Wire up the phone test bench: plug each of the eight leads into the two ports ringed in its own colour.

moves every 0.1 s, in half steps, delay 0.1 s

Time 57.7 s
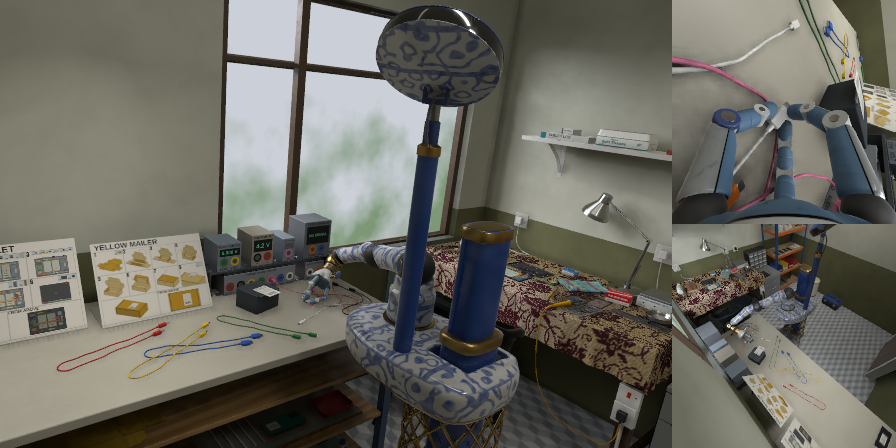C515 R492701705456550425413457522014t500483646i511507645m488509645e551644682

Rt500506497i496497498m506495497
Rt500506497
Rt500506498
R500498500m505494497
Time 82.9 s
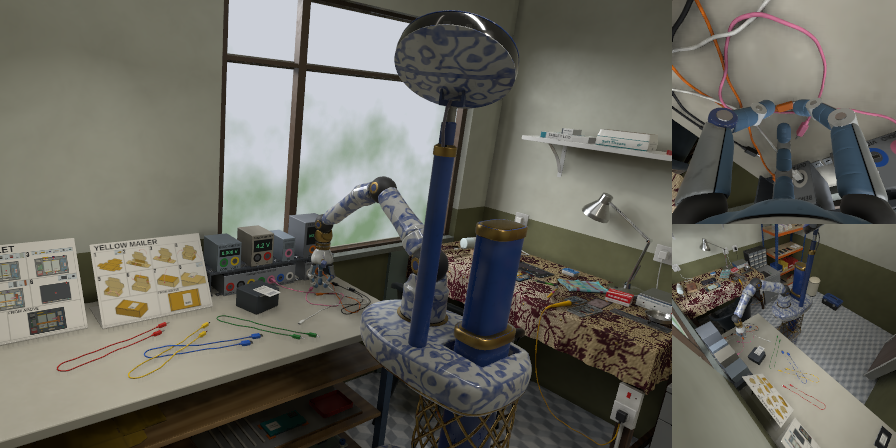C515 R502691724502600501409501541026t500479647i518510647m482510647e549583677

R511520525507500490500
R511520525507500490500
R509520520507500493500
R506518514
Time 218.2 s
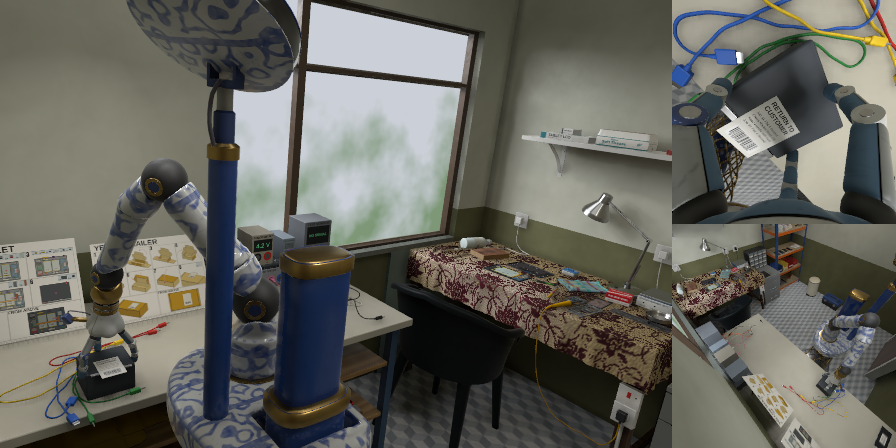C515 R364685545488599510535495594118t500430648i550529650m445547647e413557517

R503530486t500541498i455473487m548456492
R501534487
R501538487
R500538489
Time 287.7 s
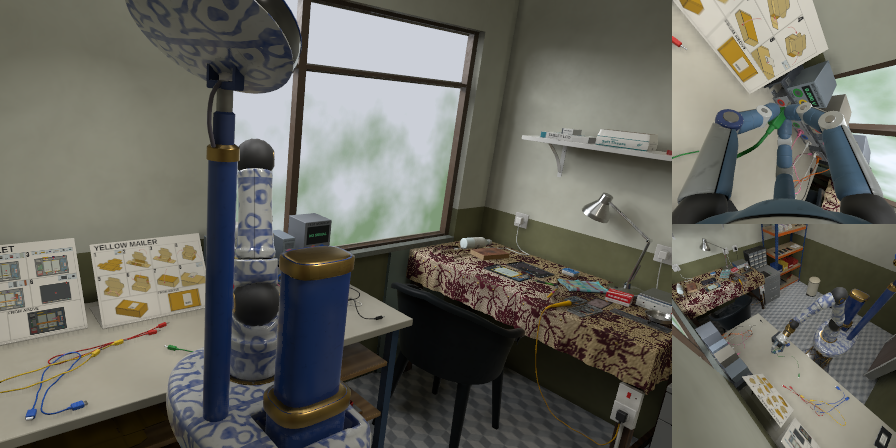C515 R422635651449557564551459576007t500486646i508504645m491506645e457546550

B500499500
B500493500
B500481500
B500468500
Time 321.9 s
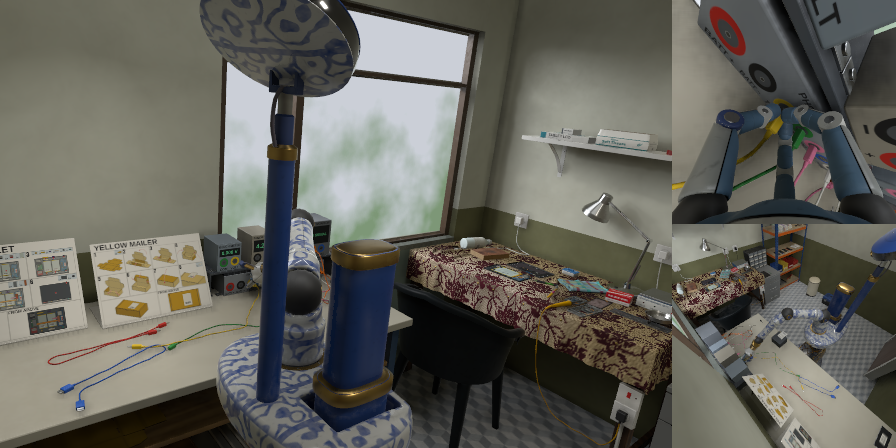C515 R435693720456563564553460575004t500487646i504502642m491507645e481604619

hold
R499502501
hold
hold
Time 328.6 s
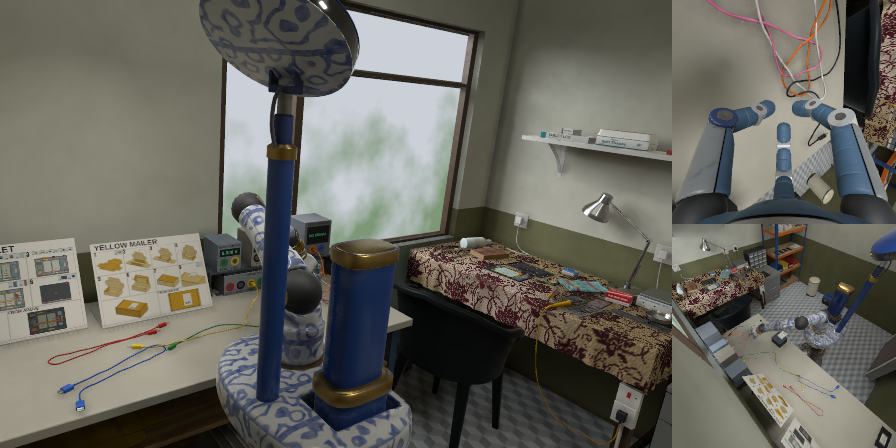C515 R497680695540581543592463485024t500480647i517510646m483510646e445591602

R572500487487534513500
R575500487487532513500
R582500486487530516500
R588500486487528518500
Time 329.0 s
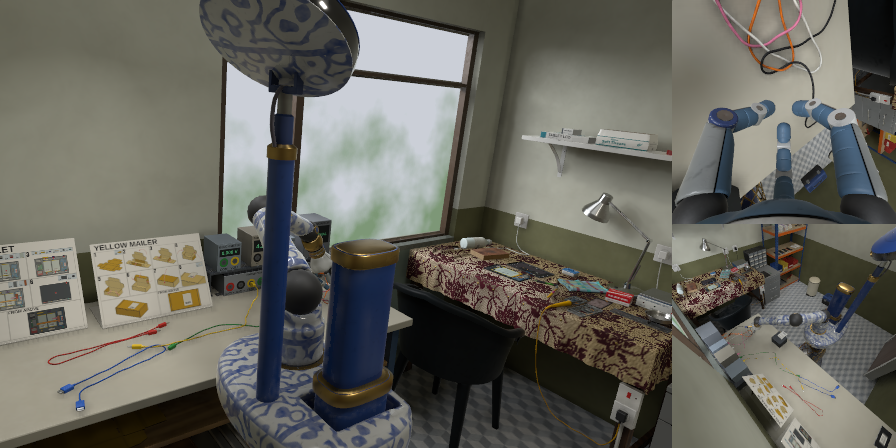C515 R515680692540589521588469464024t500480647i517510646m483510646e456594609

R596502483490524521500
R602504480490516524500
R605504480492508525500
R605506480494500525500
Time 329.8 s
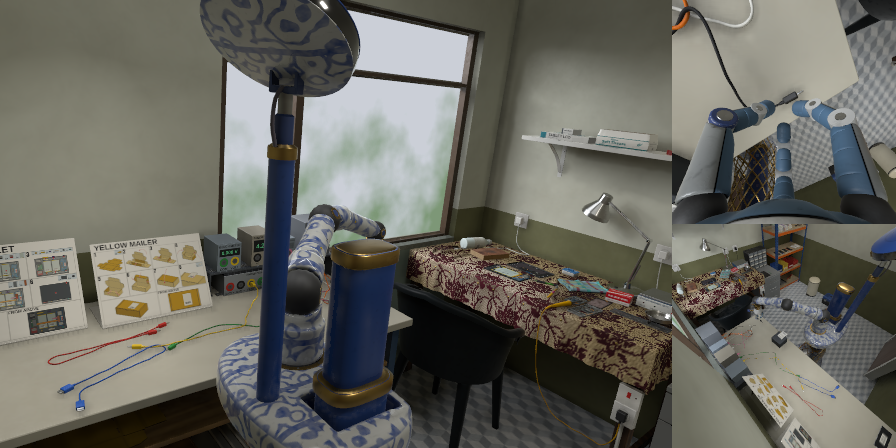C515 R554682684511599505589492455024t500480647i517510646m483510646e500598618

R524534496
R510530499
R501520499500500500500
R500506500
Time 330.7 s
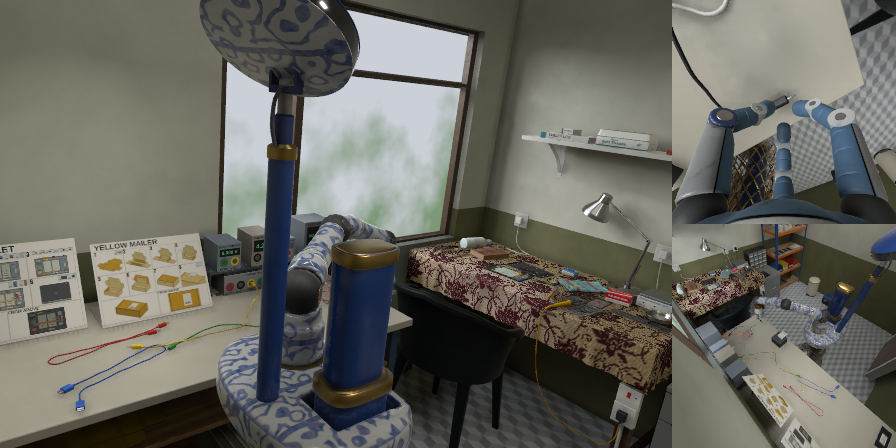C515 R561690682506600504590497456024t500480647i517510646m483510646e509605618

R500530494
R500532494
R501530496500502500500
R501526496
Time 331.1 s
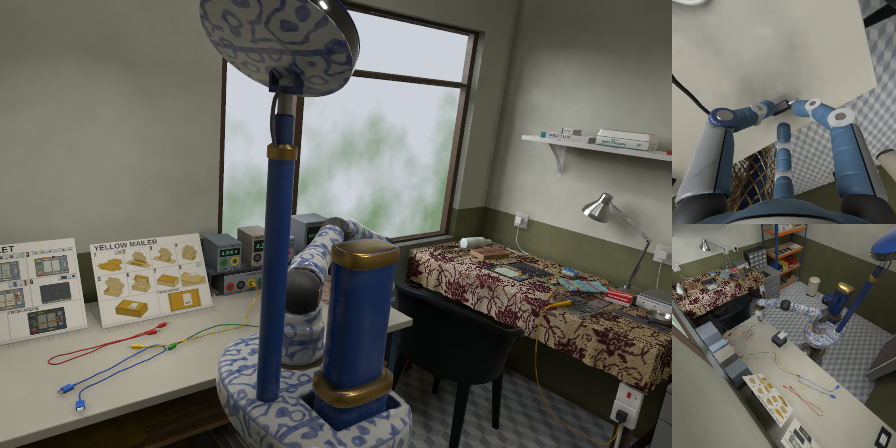C515 R561697681505600504589497455024t500480647i517510646m483510646e509608618

R501520496
R500514497
R500512500
R500514500i500501501
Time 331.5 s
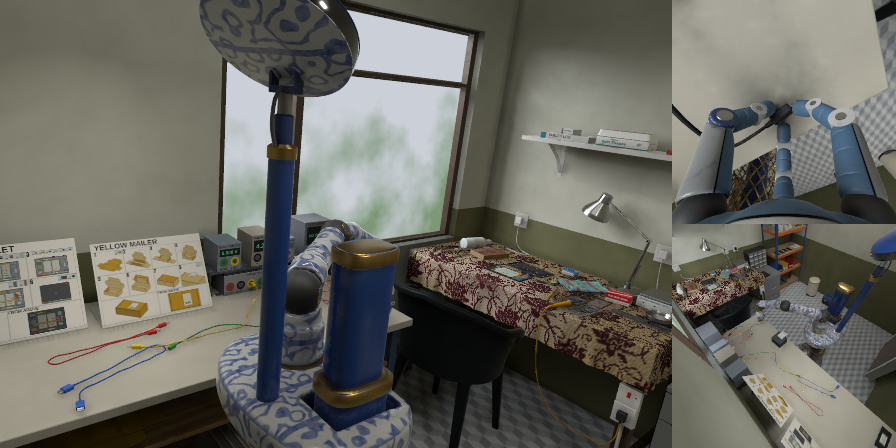C515 R561701681506600504589497454024t500480647i517510646m483510646e510610619

R500508500
hold
hold
Rt500504501i496497500m504498501
Rt500503499i495497498m504498499
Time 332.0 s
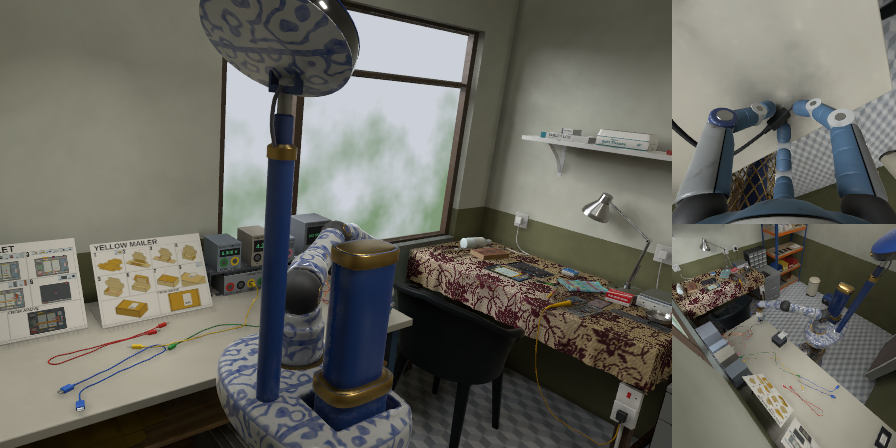C515 R561702681505600504589497454024t500480646i518511647m483510646e510611619

Rt500506498i492495496m507496497
Rt500506497i492495496m507496496
Rm505497498
R501504499t500504499
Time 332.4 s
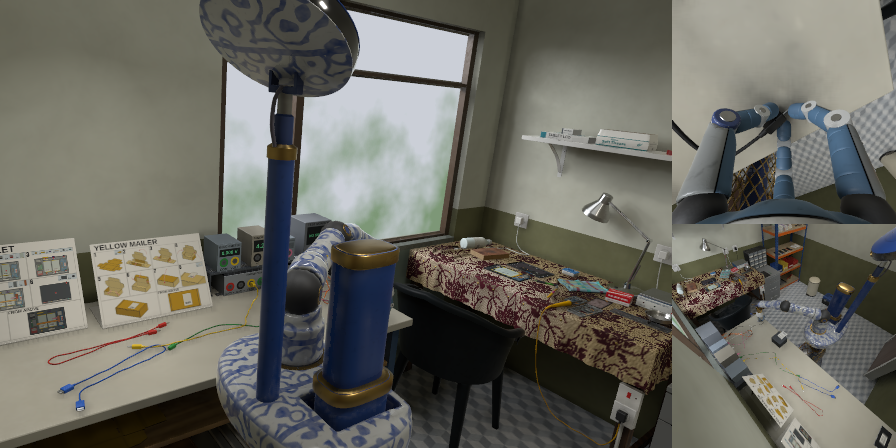C515 R561702681505600504589497454014t500484645i512507645m488507645e510611619

Rm503498499
hold
R500504500503500492500
R499502499511500480500
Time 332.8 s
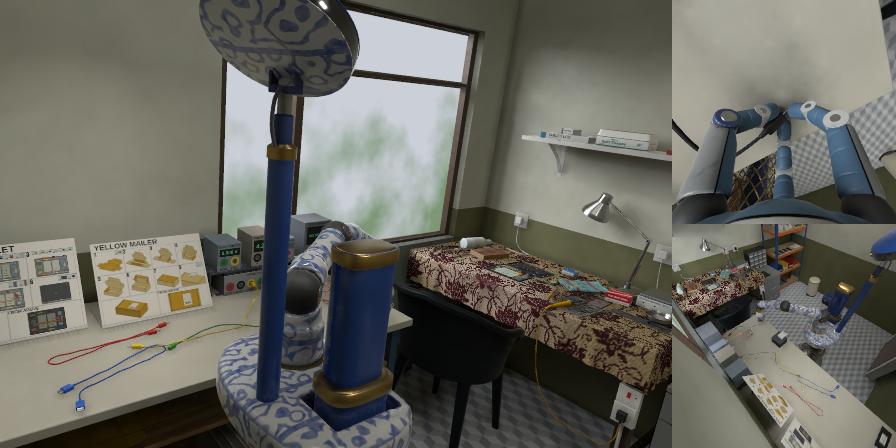C515 R561702681505600504589497454012t500485645i512507645m488507645e510611619

R496502496518500470500
R494502494520500466500
R497502494520500466500i499500500m503496498
R497502494518500467500
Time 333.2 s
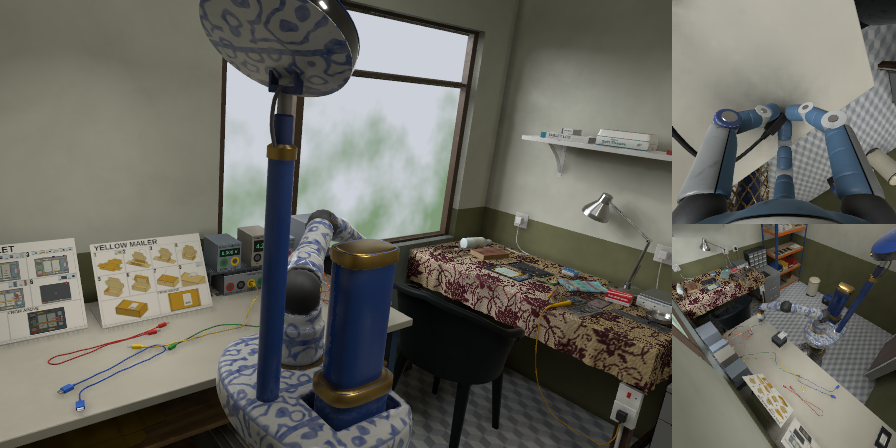C515 R560702681523596516587487453010t500486645i509505644m489508645e498602619

R497502494518500467500
R496502496518500467500
R496502496520500466500
R496502496520500466500m503495498
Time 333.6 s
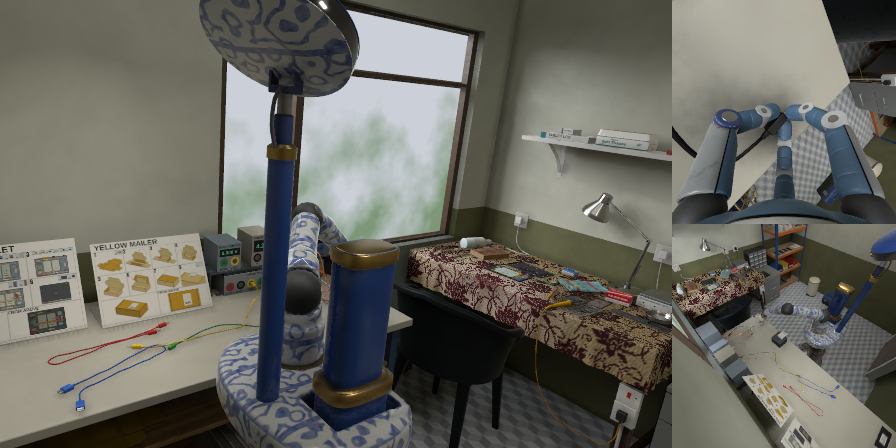C515 R560701680541587528584476451010t500486645i509506644m489508645e486598618

R496504496520500466500
R496504496520500466500
R496504496520500466500
R496504496520500466500
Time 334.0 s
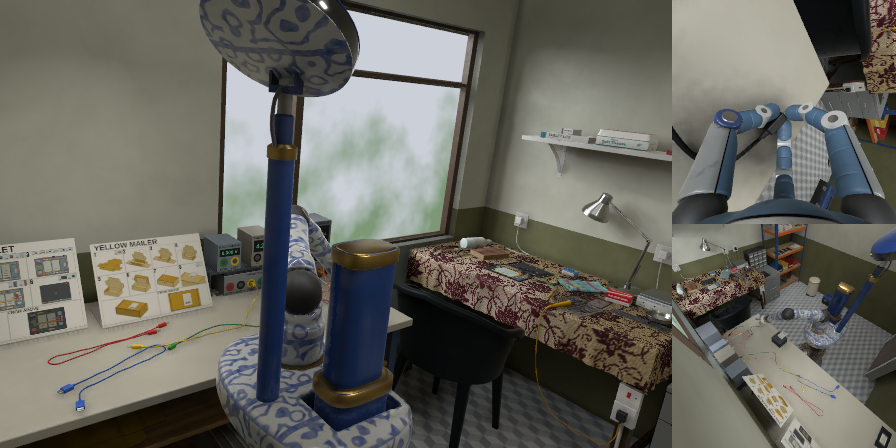C515 R560701680562567541575463446010t500486645i509506644m488507645e476602618

R496502496516500473500
hold
Ri498499499
hold
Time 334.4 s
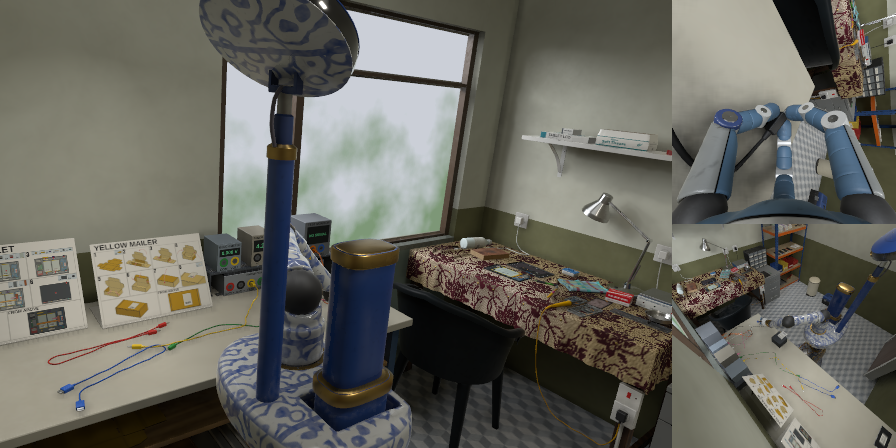C515 R559701679572550547568457441010t500486645i509506644m489507645e467611618

hold
Rt500507497i494496497m507492495
Rt500512494i489493493m513489491
Ri489493493m513489491
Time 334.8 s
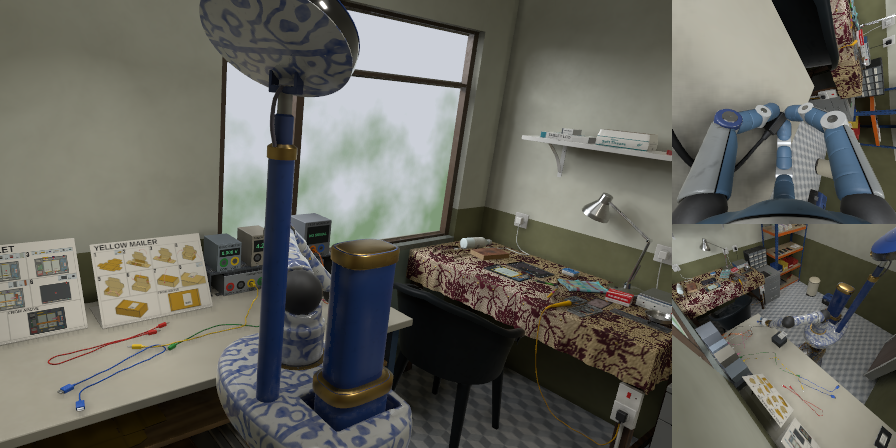C515 R559701679572550547568457441009t500486645i508505644m489507645e467611618

Rt500510495i492495495m511490493
R500498500t500508496i495497497m508492495
R500494500
R500490500
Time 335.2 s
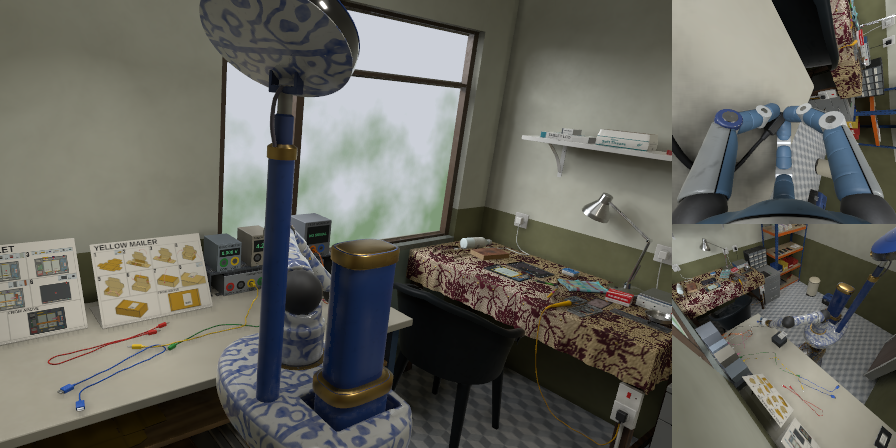C515 R559701680572550547568457441007t500486645i507504643m489506645e467611618

R500486500
R500482500
R500478500
R500476500
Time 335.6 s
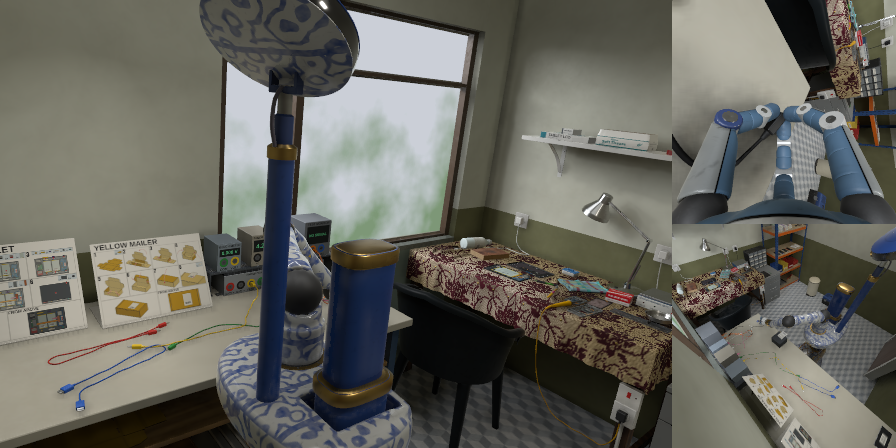C515 R559699680572550547568457441007t500486645i507504643m489506645e467609618

R500478500i496498498m508491495
R500484500
hold
hold
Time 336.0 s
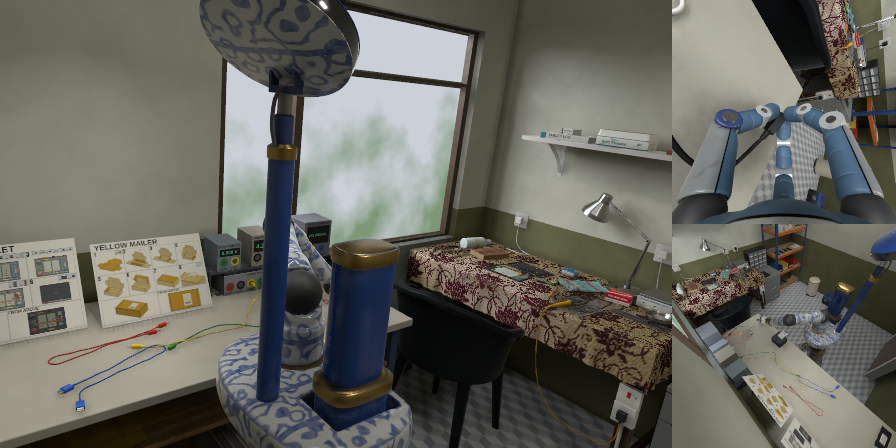C515 R559694680572550547568457441008t500486645i507505643m488506645e466605617

R500498500
hold
hold
R501510499
R501520499
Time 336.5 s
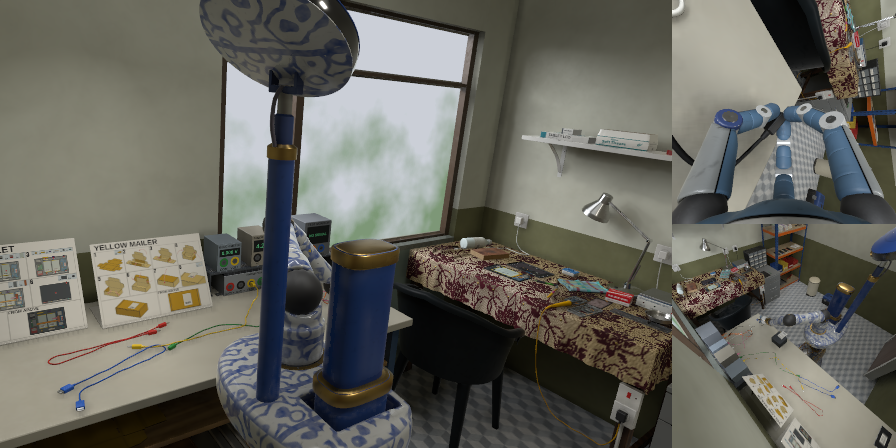C515 R559694680572550547568457441008t500486645i507505644m489506645e466605617

R500528500
R500530500
R500524500
R500518500
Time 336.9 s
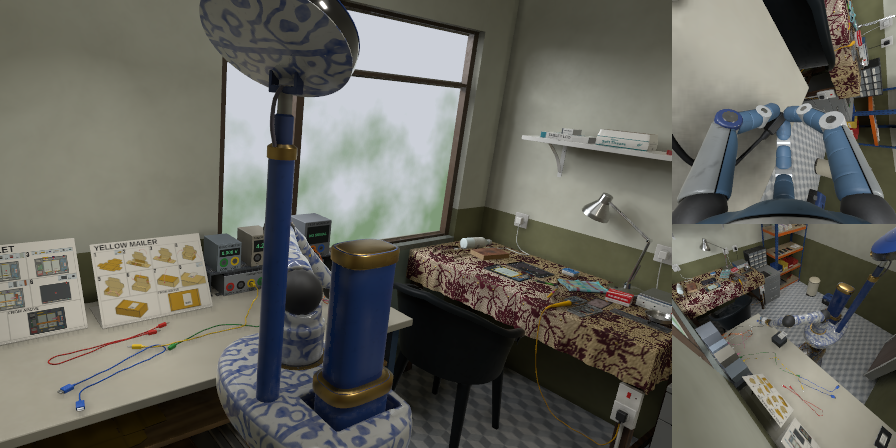C515 R559699680573550547568457441008t500486645i507505644m489506645e467609618

R499512501
R500508500t499509496i497498498m509491494
R500506500i496497497m509490493
Rt499511495i493496496m510489492
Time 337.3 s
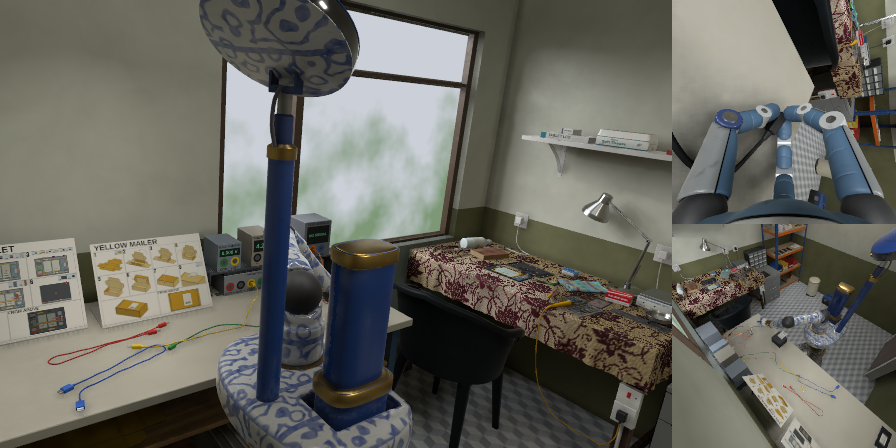C515 R559702680573550547568457441007t500486645i507505644m489507645e467612618

R500502500t499511494i491495495m512487491
R500498500t499512494i490495494
R500488500t499512494
R500478500t499510495i494497497m510488493
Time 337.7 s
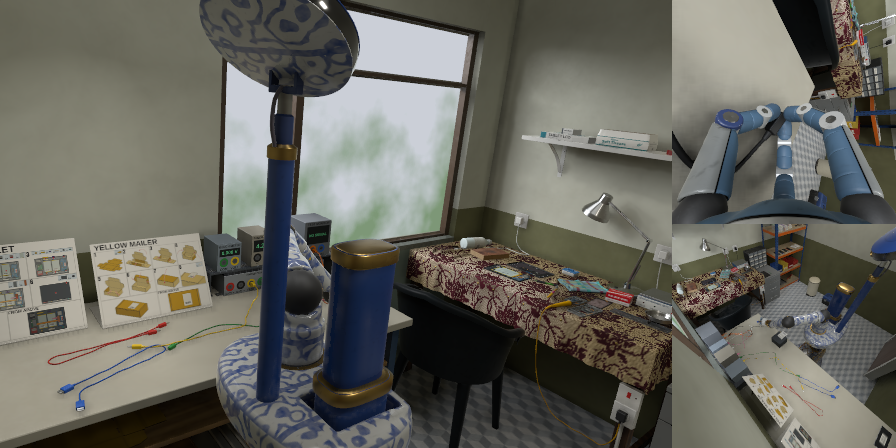C515 R559702680572550547568457441007t500487645i507504644m490507645e467611618

R500472500t499509496i498499499m508490494
R500472500t499509496
R500476500t499509496
R500480500t499509495
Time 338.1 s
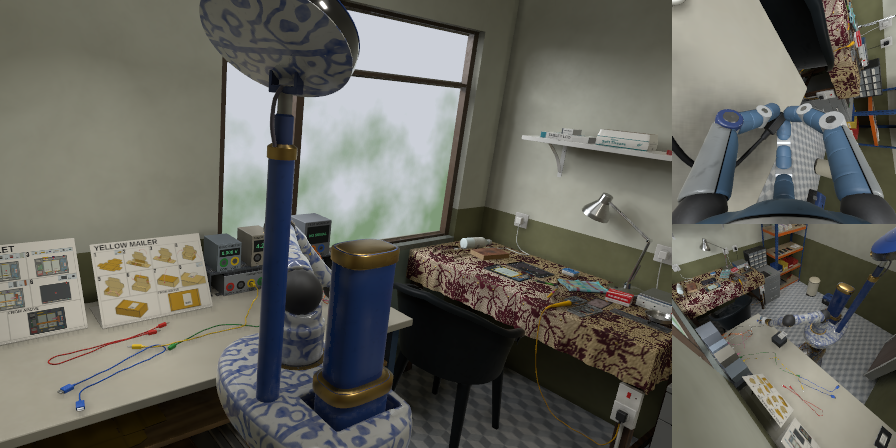C515 R559697680572550547568457441008t500486646i507505644m489506645e467607617

R500488500
hold
hold
hold
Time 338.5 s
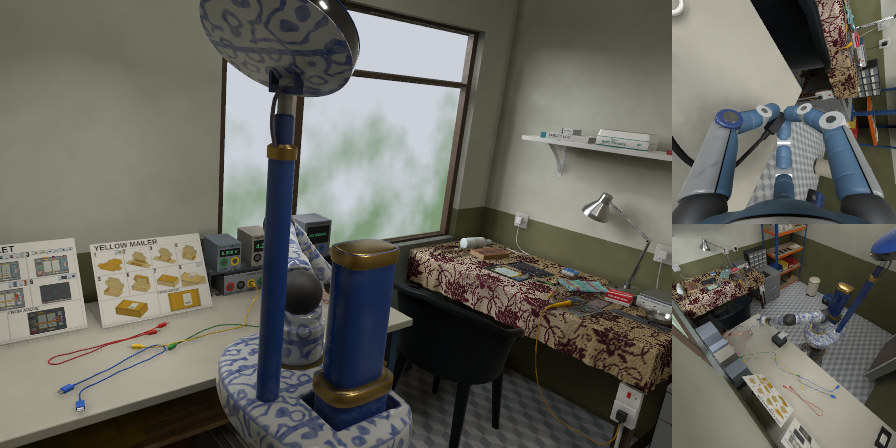C515 R559694680572550547568457441008t500486645i507505644m489506645e467605617

R501510499
R501522499
R500526500
R497522500t499507497i498499499m507493495
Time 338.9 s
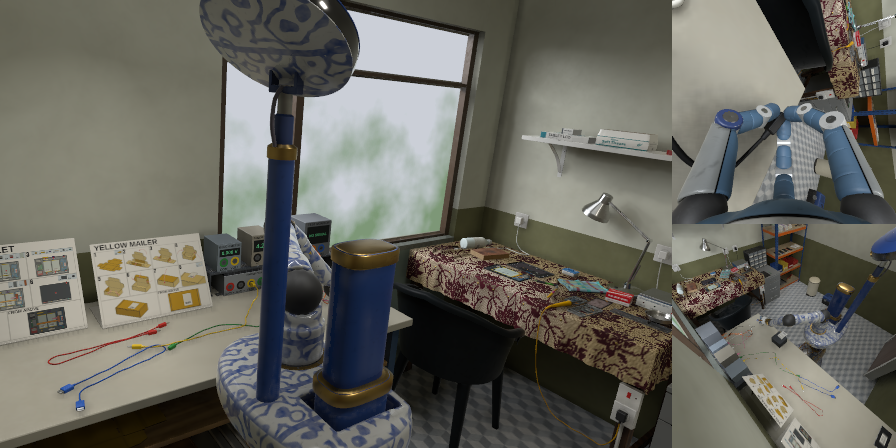C515 R560697679573550547568456441008t500486645i507505644m489506645e467607617

R499512499t500502499i499500500m502497499
Rt500499500i501500500m499500500
R500500500t500499500i501501500m499501500
Rt500498500i502501500m499501500
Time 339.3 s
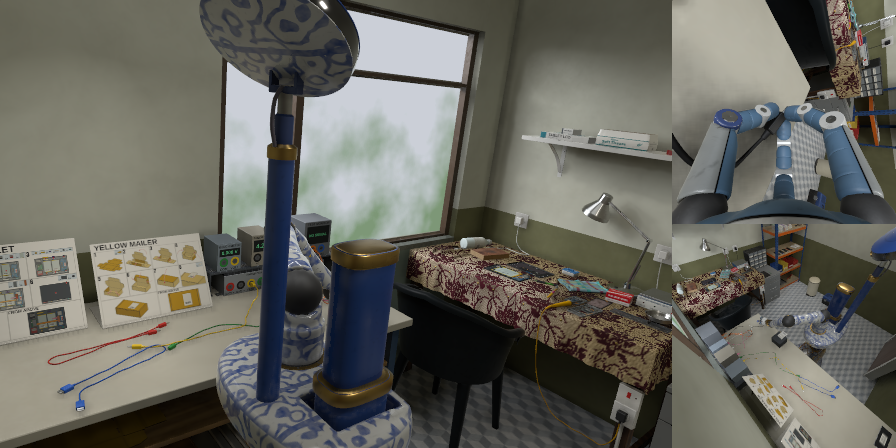C515 R559699679573550547568457441009t500485646i508505644m488507646e467609618

R500500500t500498500i503502500m498501500
Rt500494500i507504501m495503500
Rt500492500i511506501m492504500
Ri510505502m493504501
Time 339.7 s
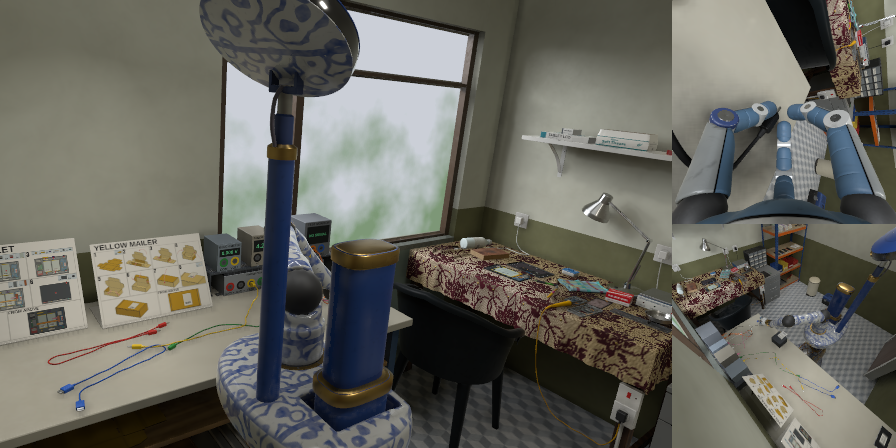C515 R559699679572550547568457441019t500480646i512508644m484509646e467609618

Ri507504502
hold
Rt500499501i502501501
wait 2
R501496501499500504500t500505500i496498500m504498500
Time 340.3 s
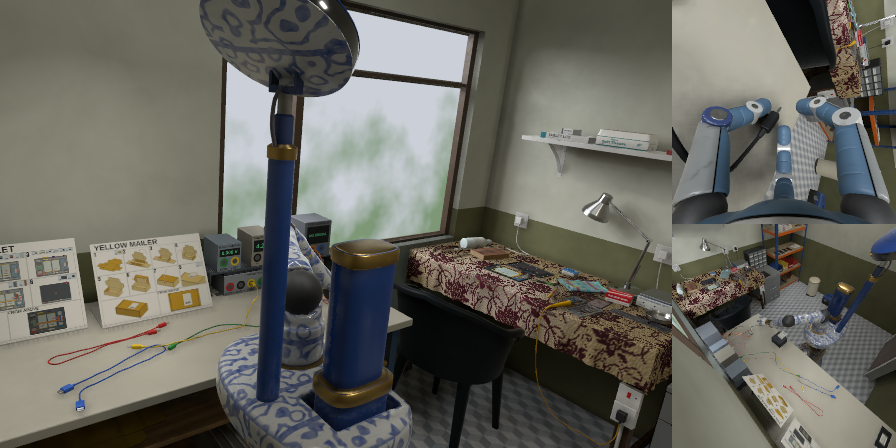C515 R559699679572550547568457441034t500474647i521512647m479512647e467609618

R501490501493500510500t500504498i496497498m504498498
R501484501489502517500t500502500i498499500m502499500
R503478503486502523500t500502499i498498499m502499499
R503474503483500528500t500507498i492495497m508495497
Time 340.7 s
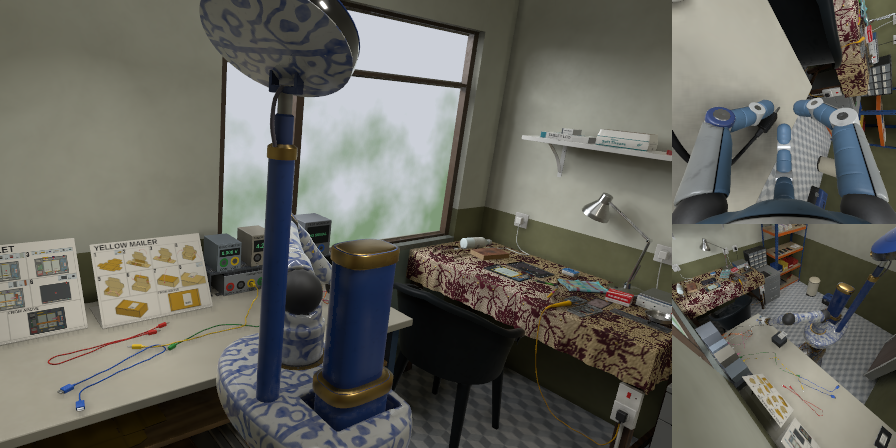C515 R559698680569557544571459443027t500478646i518510646m482511646e470604618

R503472503482500530500t500500501i499500500m500500501
R503472503480500531500t500503499i495497498m505497498
R503476503480500531500t500498501i503502502m497502502
R504480504480500531500i503502502
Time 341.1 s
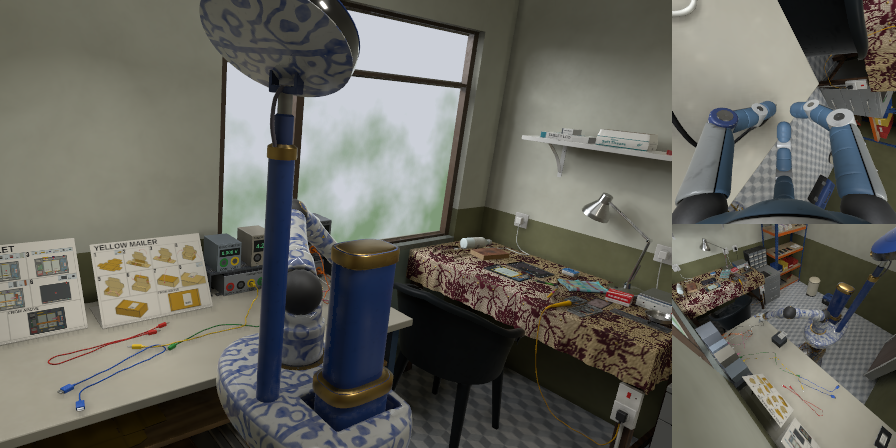C515 R560693680555575535579467448020t500481646i515508645m485509645e476595616

R504486504480500531500t500498501
R506494503482500530500
R506500503482500530500
R504502504480500531500
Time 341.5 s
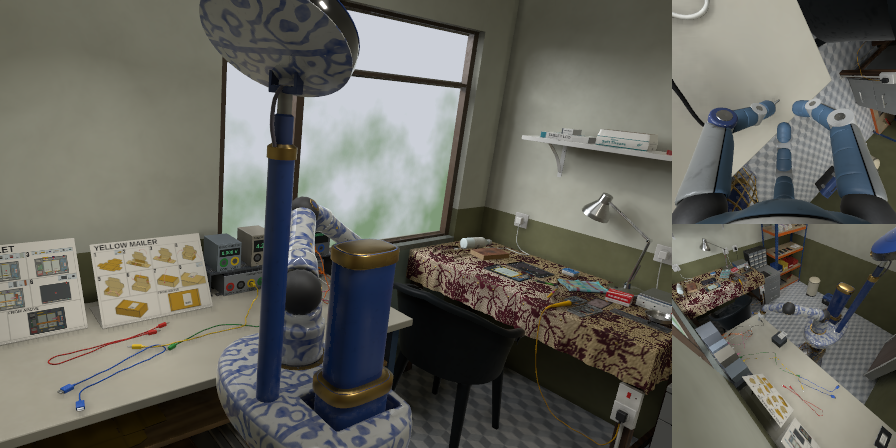C515 R560690680537590523585478452024t500480646i517510647m483510646e486594617

R504504504480500531500
R506504503483500528500
R504502501486502525500
R501502501489500520500
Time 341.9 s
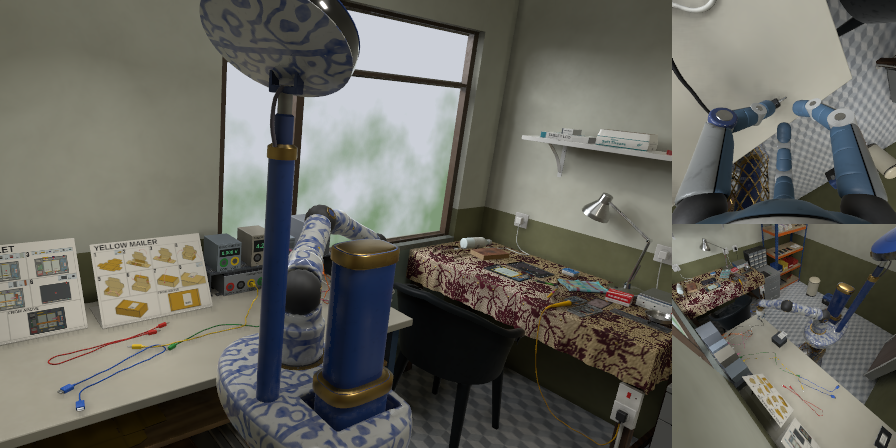C515 R561691681517598510588489454024t500480646i517510647m483510647e499600618

R501502501493500513500
R501502501496500507500
hold
hold
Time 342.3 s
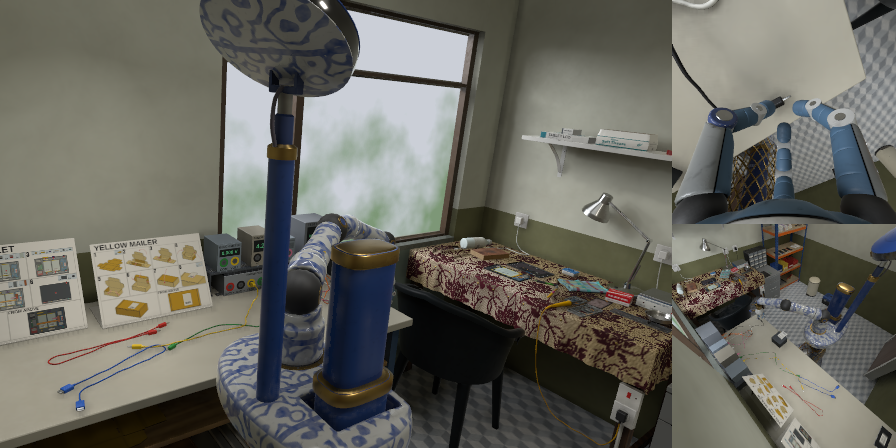C515 R561691681507600503589496454024t500480646i517510647m483510647e507605618

hold
R497510497
R494520494501502501500
R493526493
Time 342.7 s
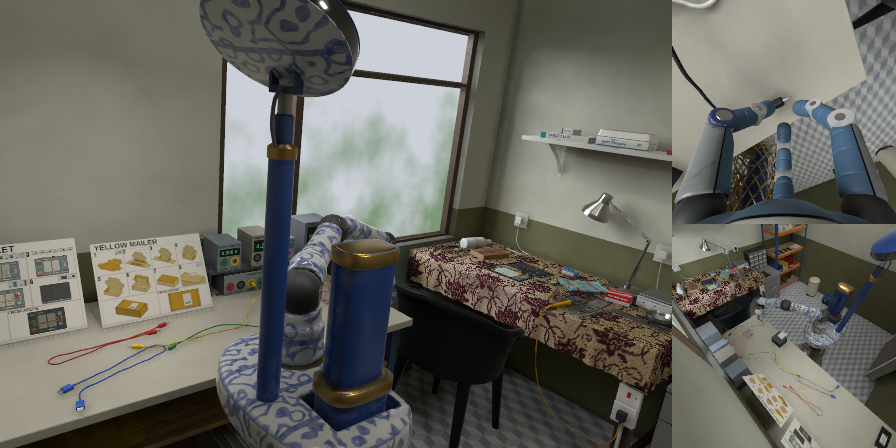C515 R561692681506600503589496454024t500480646i517510647m483510647e507606618

R493528493501502501500
R494526494500502500500
R496520496501502499500
R497516497
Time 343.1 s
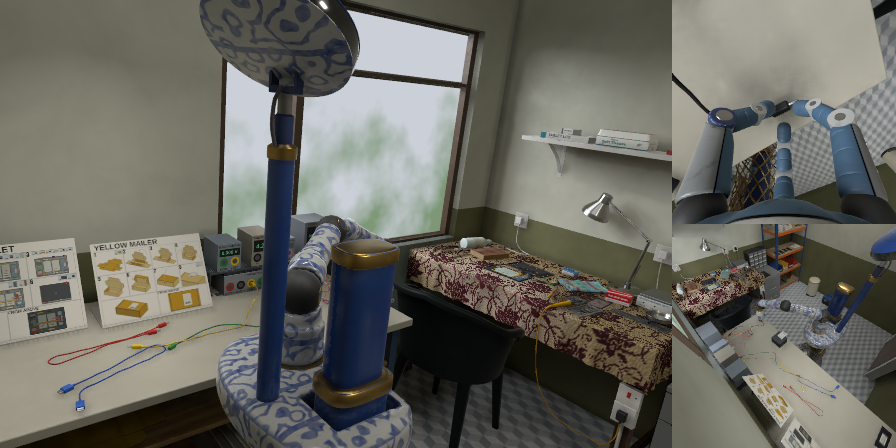C515 R560697679505600504588497453024t500480646i517510647m483510647e506607619

R500512500
R500512500
R500510500
R500506500
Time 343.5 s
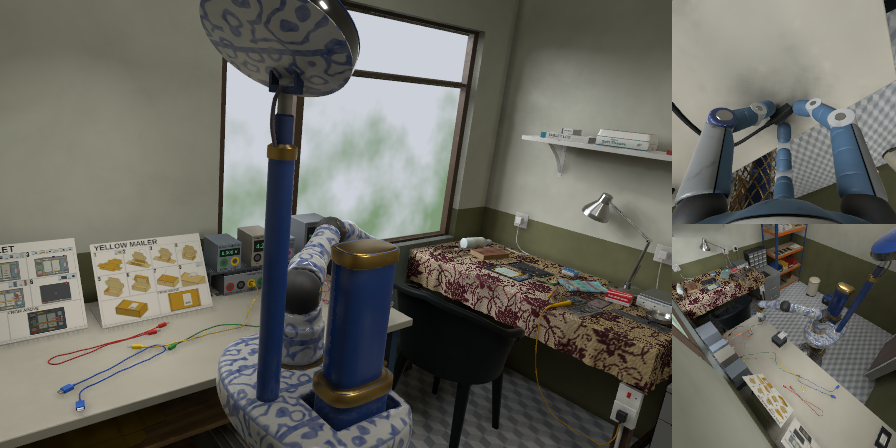C515 R559701679506600504588497452024t500480646i518510647m483510647e506608619

hold
hold
hold
R500502500
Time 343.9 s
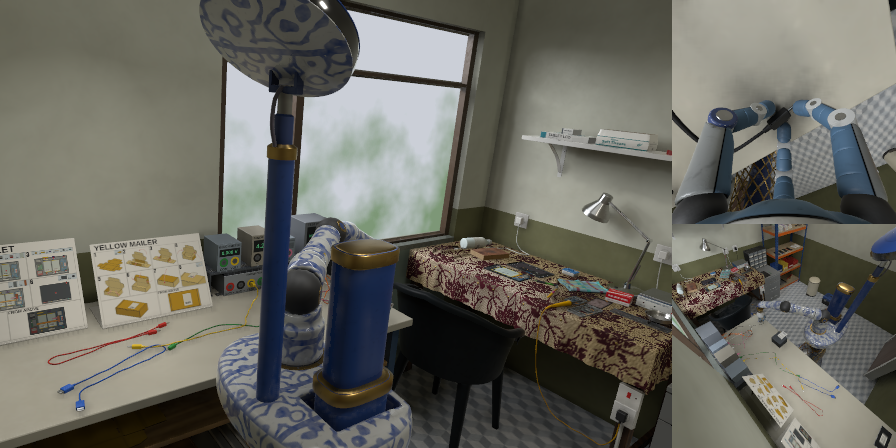C515 R559702679506600504588497452024t500480646i518510647m483510646e506609619

R500504500m499500500
hold
hold
hold
Ri499499500
